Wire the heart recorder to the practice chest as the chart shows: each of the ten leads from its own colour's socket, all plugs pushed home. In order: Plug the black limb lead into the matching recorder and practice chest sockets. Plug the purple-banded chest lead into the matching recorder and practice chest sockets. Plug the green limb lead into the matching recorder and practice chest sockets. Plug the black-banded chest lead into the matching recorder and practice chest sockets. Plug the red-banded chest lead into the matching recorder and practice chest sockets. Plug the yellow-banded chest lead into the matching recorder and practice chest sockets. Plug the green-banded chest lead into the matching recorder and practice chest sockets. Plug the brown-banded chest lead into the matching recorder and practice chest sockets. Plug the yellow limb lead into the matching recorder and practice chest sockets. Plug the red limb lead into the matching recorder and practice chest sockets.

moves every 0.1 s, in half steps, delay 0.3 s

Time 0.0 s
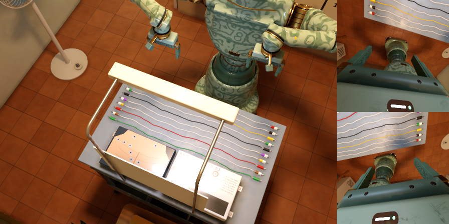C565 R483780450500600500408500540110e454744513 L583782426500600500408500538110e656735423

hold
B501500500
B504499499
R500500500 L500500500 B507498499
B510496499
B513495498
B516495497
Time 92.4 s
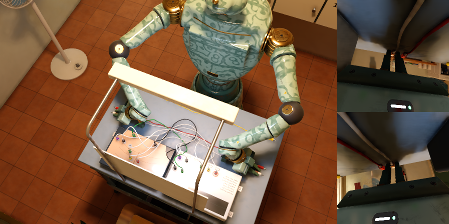C565 R416856415431566529460500408012e433784458 L583857337565567464548500588012e605780375

R513406464472524490500 L448396503494480527500
R514416458464528489500 L440406502493474533500
R516430457462530487500 L436422501491472538500
R516440457462532485500 L437434501489472540500
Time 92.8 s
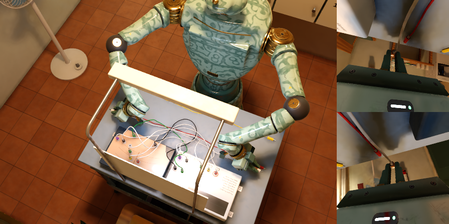C565 R418837410436572528453492412012e432770459 L576836337560573466542507591012e607764376

R516448455460532485500 L437444501489474540500
R516456455460530487500 L439450500489474538500
R514462458460530487500 L439458500491474538500
R514468458460530487500 L439464500491474540500
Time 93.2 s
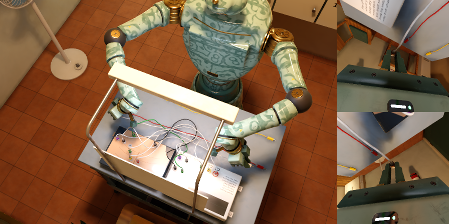C565 R420824402448583520434476428012e432764459 L564821337546584472521520596012e605757377

R514472458460532487500 L441470500489472540500
R515474460460532485500 L445474498489472540500
R513480462462530485500 L445478498489474538500
R513486462462530487500 L445482500489474538500
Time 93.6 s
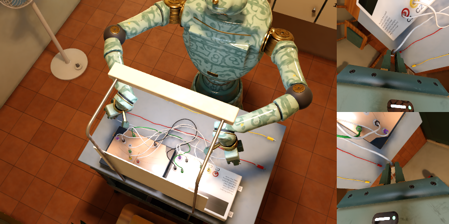C565 R424815392459591504417465456012e433761460 L550811337525593474494529596012e604752378

R513490462460530487500 L447488499489474538500
R513492462460530487500 L447492497489472540500
R513498464460530487500 L447498497489474540500
R513504464460532487500 L449502499489474538500
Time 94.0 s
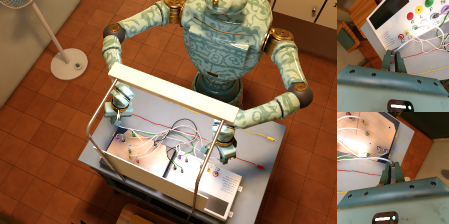C565 R426811383467593485407465488012e432760461 L538806337503595470465529589012e604751379

R513508466460530487500 L451510499489474538500
R513512466460530487500 L451516499487474538500
R514522468460530485500 L453522498487472538500
R514532470462528487500 L454532500489474538500
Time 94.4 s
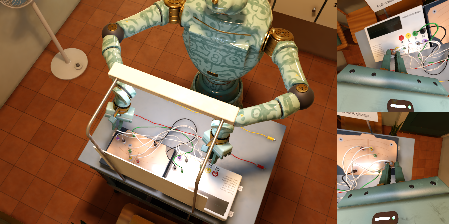C565 R429810374469588465405476521012e430763463 L526806337482591462439520577012e605753378

R515552476470522490500 L454552504492482529500
R518568481481514495500 L459568510495488519500
R520576495490508497500 L474576518495494509500
R518570514e500530500 L491570523
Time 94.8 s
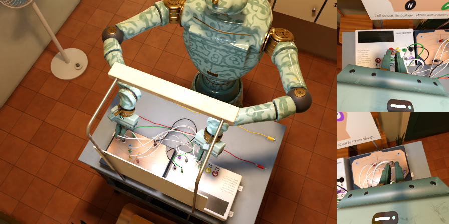C565 R432815366467578447412495548012e429768464 L515810337466580450421504561012e605758377

R517552524 L502554528
R516536526 L510538527
R509522521 L511524521500500500500
R506512513 L508512513
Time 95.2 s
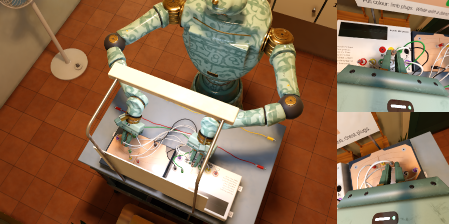C565 R436832365465574442416502554012e429778463 L508827341462575446418499557012e600769375

R503504508
hold
hold
hold
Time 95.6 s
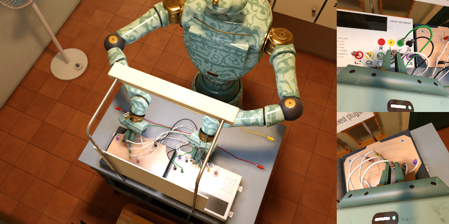C565 R438836369465574442416502554012e428779465 L510831345462575446418499557012e601771375

hold
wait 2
R502498502
hold
hold
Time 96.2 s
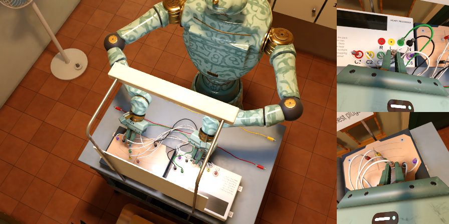C565 R438836369465574442416502554012e428779465 L510831345462575446418499557012e601770375

L500500502
R502502502 L500504502
R502506502 L502508502
R502508500 L502510502
R502510500 L502510502
R502510502 L500510500
R500510502 L500510500
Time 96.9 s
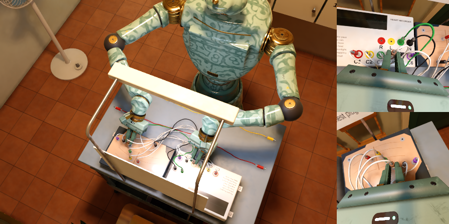C565 R438837369465574442416502554012e428780464 L510833345462575446418499557012e601771375

R500510502 L500512502
R500510500 L500512502
R500514500 L500514500e498500500
R502516502 L500514500
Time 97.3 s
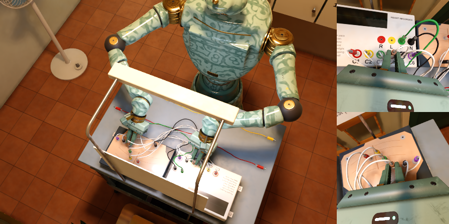C565 R438839369465574442416502554012e428781464 L510835345462575446418499557012e601773375

R502516502 L500514500
R502516502 L500516500
R502520500 L500520500
R502524500 L500524500
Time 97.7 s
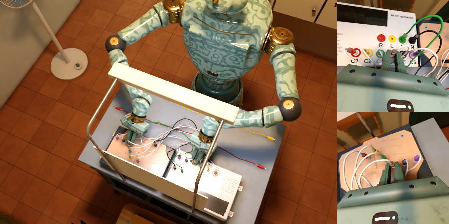C565 R438841369465573442416502554012e429782464 L510837345462575446418499557012e601773375

R500524500 L500526500
R500520500
hold
hold
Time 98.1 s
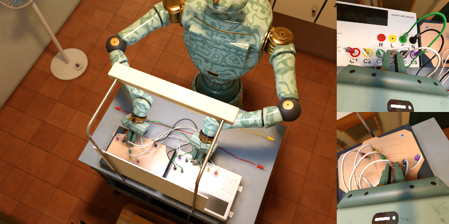C565 R438843369464573441416502554012e429783464 L510838345461574445418499557012e601774375

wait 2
R502510502 L500510502
R502504502504500497510 L500504502504500497510
R502502502504500497507 L500504502504500497507
L500500502
hold
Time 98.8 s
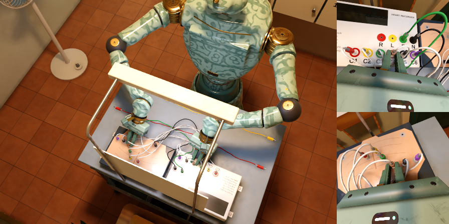C565 R438843369464573442416502554012e429783464 L510838345461574445418498557012e601774375

R501496504 L503494504
R506478515 L510480511
R513458533500498500500e483474523 L522460525
R520440558506492503500e476456534 L547440544501504494500
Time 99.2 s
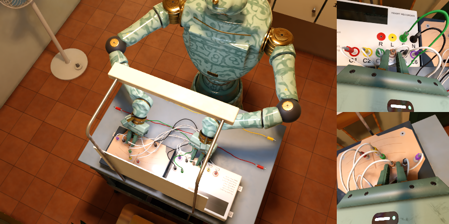C565 R438843369465574443416502554019e429783464 L510839346462575446418499557019e601774375

R523434580517488506500 L568436555506510483500
R520444586527480508500 L576448554508518473500
R514462583536474511500 L573466546511524466500e545444516
R507478576540470513500 L570482541513524462500
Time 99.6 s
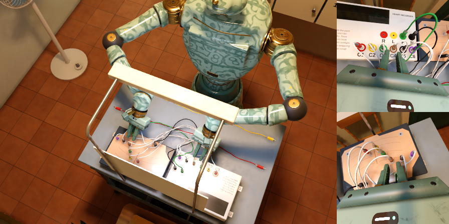C565 R441835376466575443414500551019e425777469 L516831351463576447418500558019e607769375

R504486570540470513500 L570490537513524462500
R504490568540470513500 L567496533513526462500
R505494566540470513500 L565500531513526462500
R501498563540470513500 L565502529513524460500
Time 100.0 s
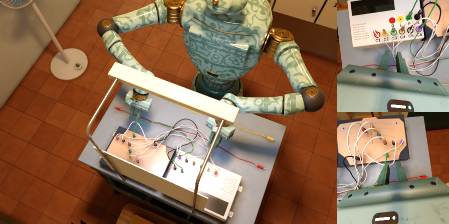C565 R445825396470586458406481529019e421767479 L534822362476588458433516572019e619756379

R498502561540470513500 L564506527513524460500
R498504561540472513500 L562508526513526462500
R500506561540470515500 L562510526513526462500
R498508557540470513500 L562514524511524462500
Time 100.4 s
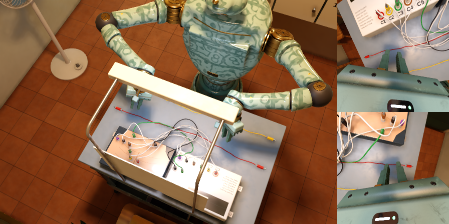C565 R446824410469593478405468499019e421762481 L549822368495595468454526585019e622752381

R496510555540470513500 L560516522511526460500
R498514555540472513500 L557518520511526460500
R498516555540470515500 L557520520511524462500
R495518553538470513500 L557522520511524462500
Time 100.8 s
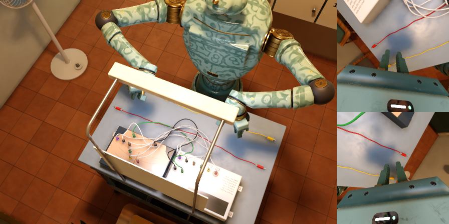C565 R446826422464593495411465471019e422760480 L561824372514595474476529593019e623750382

R495520553538470513500 L557524518511526462500
R493522551538470513500 L555526517511524462500
R493524549540470513500 L557528516511524462500
R495528547540472513500 L555532515511524462500e474524487
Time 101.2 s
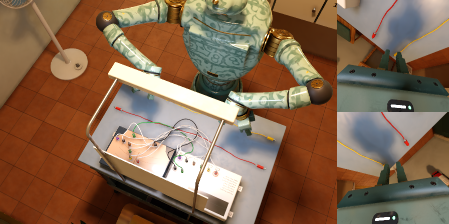C565 R445830435454587515426471439019e424759476 L575830377539589475507524597019e619750381

R494532543536472513500 L550536513511524462500
R493536539534474511500 L544538510509522466500e476544485
R492536531530478510500 L535538507508520473500e484544486
R493534521517486506500 L527536504506512483500e495544491
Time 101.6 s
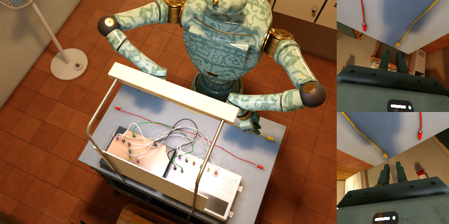C565 R444836446441576527445487418019e426761469 L588837380558577472530511595019e613755378

R496528513 L516530502e509542495
R497518508502500500500 L508518503500502498500e510526497
L504508501e504514499
Le502504500
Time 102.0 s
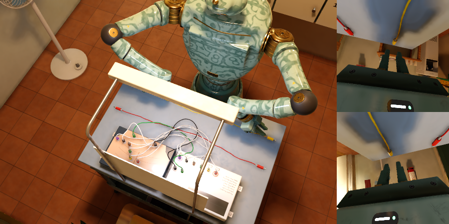C565 R442843452433567531457499410019e428766465 L595844381567567469542500591019e611763376

R500500500498500500500
hold
hold
R483510510 L521510493500498500500
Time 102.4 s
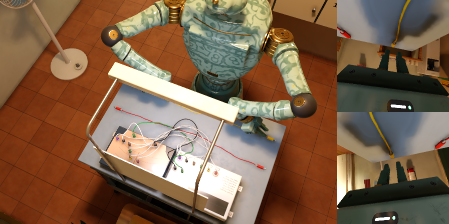C565 R442846453433567532458500409019e428768465 L596847381567567468543500590019e612766376

R468522517 L538522485
R472530516 L535530487e549540507
R483534508500502500500 L521534493e537544505
R492532503 L512530496e519536503
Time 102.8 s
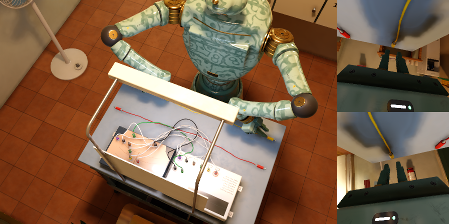C565 R439848454433567531457500410019e425770469 L599849379567567469542500591019e617769377

R498524502 L504522497e506522501
R500512502 L500512500
hold
L500500502
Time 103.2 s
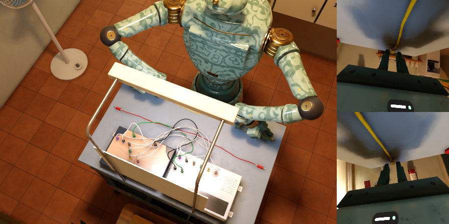C565 R436855456433567532457500410019e424776471 L603855378568567469542500591019e622776377

R500500500500500500481 L500500502500500502481
hold
hold
hold
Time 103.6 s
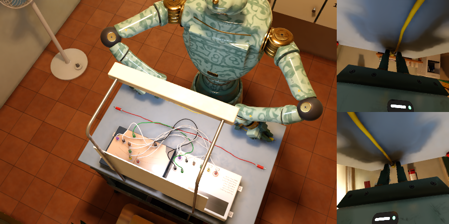C565 R436856456433567532457500410019e424776471 L603856378567567468542500591019e622777377

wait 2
R500482500 L496474501
R499462496 L489444495
R498448488 L474418486499494506500
R495440478496502499500 L455402478498490514500
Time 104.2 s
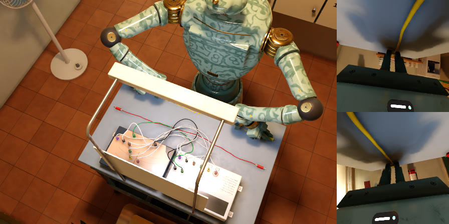C565 R436855456433567532457500410012e424775471 L603856378567567469542500591012e622775377

R494440469489508493500 L435400469497486525500
R491446463482514488500e487474536 L424408460495480533500e506452513
R490452455476518485500 L415418455493478537500
R489458449472518486500 L410428452494478541500
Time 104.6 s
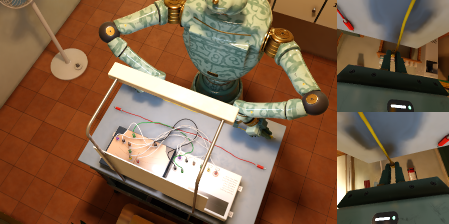C565 R435843452435569531456498410012e423765474 L595837374563572471538505592012e623759379

R488462445469520484500 L408436450492476544500
R488468443469520484500 L408446450492476546500
R488472441469520482500 L408454450492476546500
R490476441469520482500 L410464452490476544500
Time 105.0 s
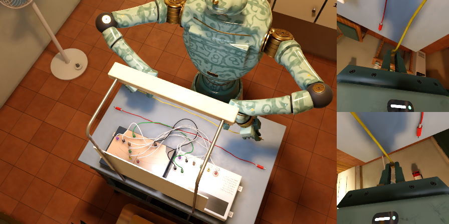C565 R432833442447581525443487419012e421763482 L575820364544587477518516597012e621753380

R489478437467520482500 L410470452490474546500
R487480435465522483500 L413476454490474546500
R487484433465522481500 L415482453490476546500
R489486433465522481500 L419488455490476546500
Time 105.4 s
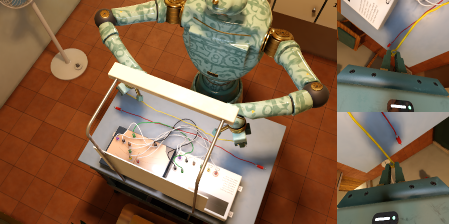C565 R430827428461591512429478434012e420763485 L555810353517596478493523597012e616754379

R488488429465524481500 L419494457490476546500
R487490425463524481500 L421502459490476546500
R487494421461524479500 L424510460492474546500
R487498419461524479500 L428516462492476544500
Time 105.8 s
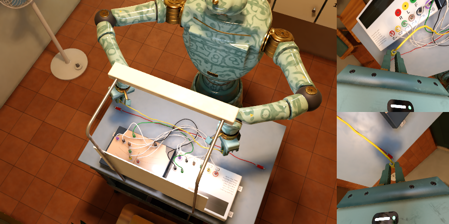C565 R426824413475596493415474454012e419766485 L536806344488596474467521592012e612758377

R486500417461524479500 L434522465492478542500
R486504415458526478500 L439530470491478540500
R488508411458526478500 L444538476492482531500
R487514409461526479500 L451548481495488521500
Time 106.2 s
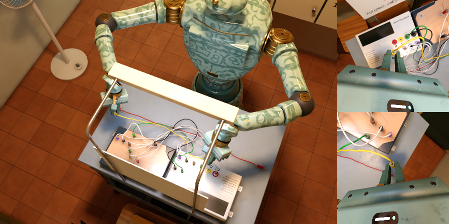C565 R423822398485595472406478475012e419769484 L521807336466588467447512584012e609764376

R487522409463524481500 L464556487496494513500
R489528411467520482500e520534457 L475562495
R493534420476514489500e525528450 L485562506
R497538434487508496500 L495554511
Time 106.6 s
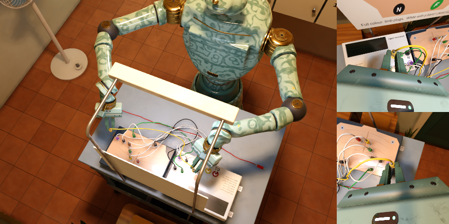C565 R419824378492585448400490500012e421776478 L508815331452577458435501576012e604773375

R501538451 L502542516
R501532467 L506528515
R502524484 L506516511
R503516492 L503508510
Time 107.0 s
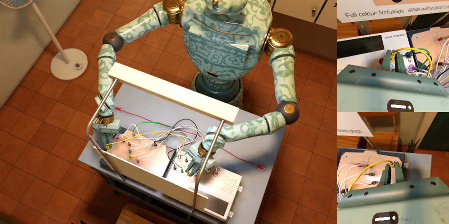C565 R416832359492575434401500512012e428784465 L504829331450575457435500576012e601782375

R504508497
hold
hold
hold
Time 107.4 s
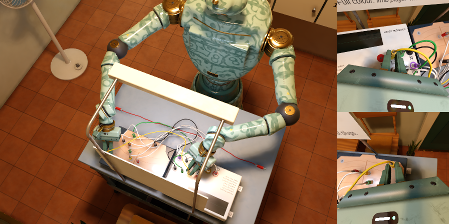C565 R416836355492575434401500512012e430786462 L505832334450575457435500576012e602783375

hold
R500500500 L500500500
R496504503 L502504500
R494506503 L502508500
R496508503 L502508500
R500510502 L502506500
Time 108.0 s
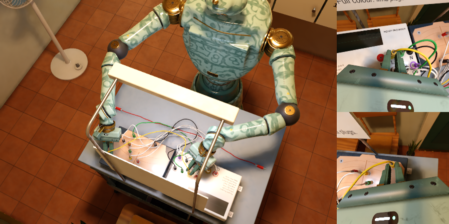C565 R416837355492575434401500512012e431786462 L505832333450575457435500576012e602783375

R500510502 L502506502
R500510500 L500508502
R502510500 L500510502
R502510502 L500510500
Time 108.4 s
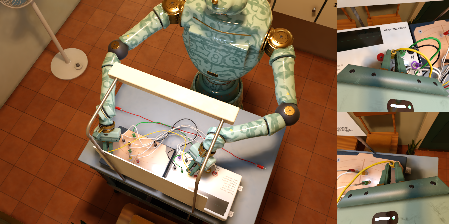C565 R415839355492575434401500512012e431788462 L505834333450575457435500576012e603784375

R502514502 L500514500
R502516500 L500516500
R502518500 L500516500
R502518500 L500518500
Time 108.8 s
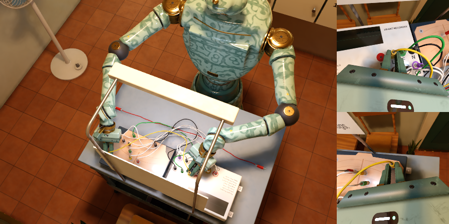C565 R415841355491574434401500512012e431789462 L505836333450575457435500576012e602785376

R502522500 L500522500
R502526500 L500526500
R502526500 L500526500503500495500
hold
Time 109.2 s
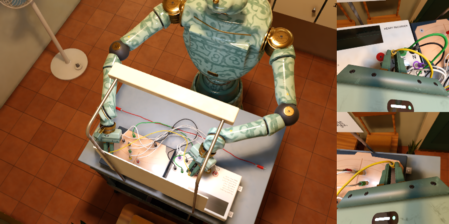C565 R415842355491574433401500512012e431790462 L505837333449574456434500576012e602786376

hold
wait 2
R502510502 L500512500
R500504502504500499510 L500504502503500495510
R502502502504500499507 L502504502502500498507
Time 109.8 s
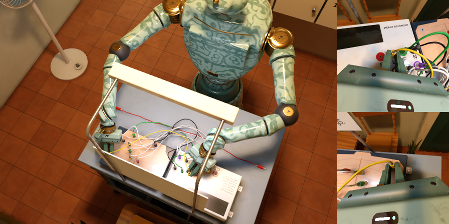C565 R415843355491573433401500512012e431790462 L505838333449574456434500575012e602787376

R503492504 L503494504
R502474518 L514478512
R503456536502498500500 L527456520500500498500
R509436561511492505500 L553436533503506490500e548448499
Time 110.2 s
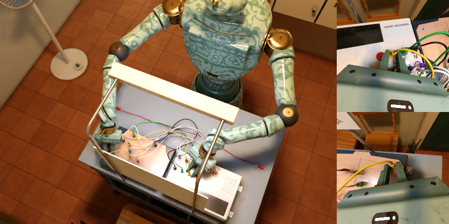C565 R415843355492575434401500512019e431790462 L506838333450575457434499576019e603786376

R516428583520486511500 L576430540505512477500
R516442585529480516500 L584446537507518467500
R515462579537476521500e487450522 L581466529508524458500
R514478569542472522500 L574484522510526454500
